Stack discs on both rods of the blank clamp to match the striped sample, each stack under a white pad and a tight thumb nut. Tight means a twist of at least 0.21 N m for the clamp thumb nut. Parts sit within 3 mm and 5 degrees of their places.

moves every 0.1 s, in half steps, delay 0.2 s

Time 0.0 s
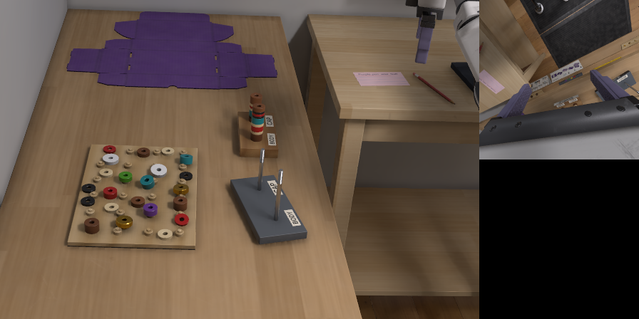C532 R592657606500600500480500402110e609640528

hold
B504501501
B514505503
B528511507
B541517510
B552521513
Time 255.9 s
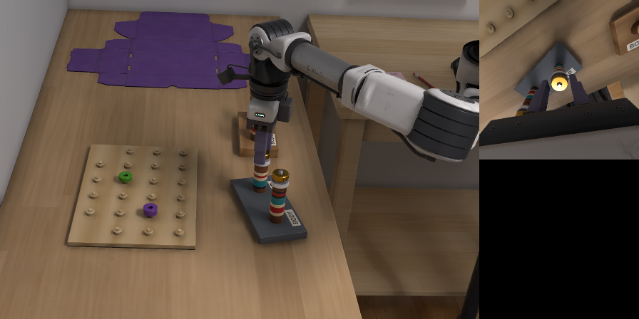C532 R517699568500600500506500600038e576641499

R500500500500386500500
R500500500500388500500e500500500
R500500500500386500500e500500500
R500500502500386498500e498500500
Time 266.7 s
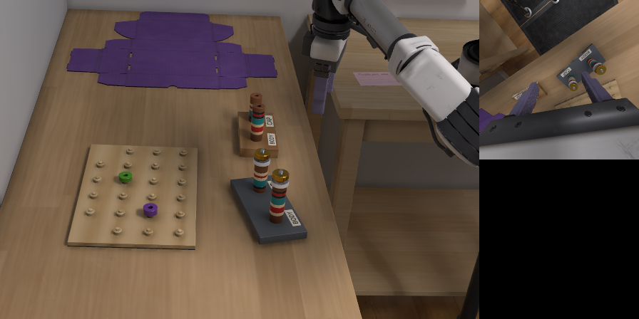C532 R542669569500600500474500404079e587638495

hold
hold
hold
hold
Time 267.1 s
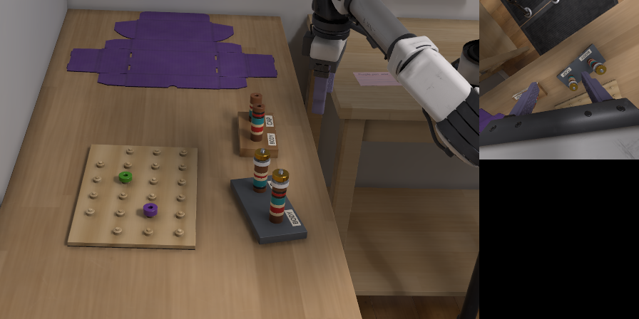C532 R542669569500600500474500404079e586638495

hold
hold
hold
hold
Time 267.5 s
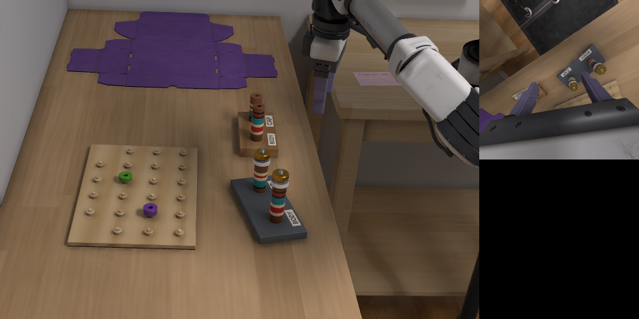C532 R542669569500600500474500404079e586638495

done
